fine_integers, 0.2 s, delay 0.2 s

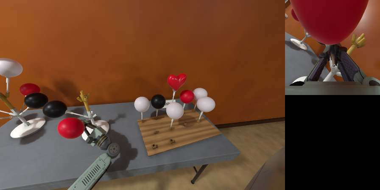R 754 70 205, 79 49 38, 15 -75 64, 9. Base. Camera 234 -45 643, 74 -42 -52, -50 -87 0
75395,7019,20541,13087,10152,24573,877,0,0,0

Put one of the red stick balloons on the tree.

75395,7020,20340,13239,10216,24497,4196,-7,-4,0
